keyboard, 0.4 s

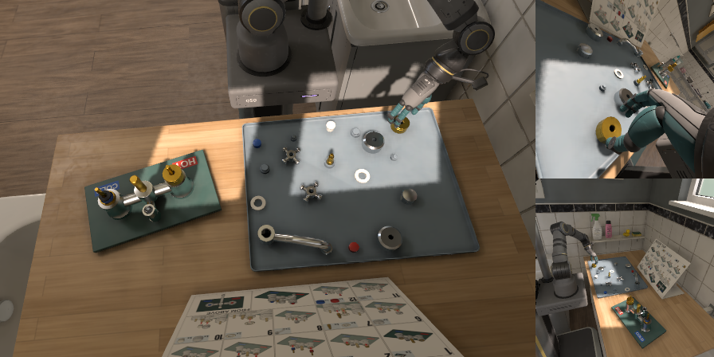R 315 708 485, 0 100 0, -86 0 -51, 48, tips 12 9 104, 20 70 105, 5 69 105. Base. Camera 1600, -3 91 41, 100 3 0

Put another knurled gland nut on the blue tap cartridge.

> f24 w1
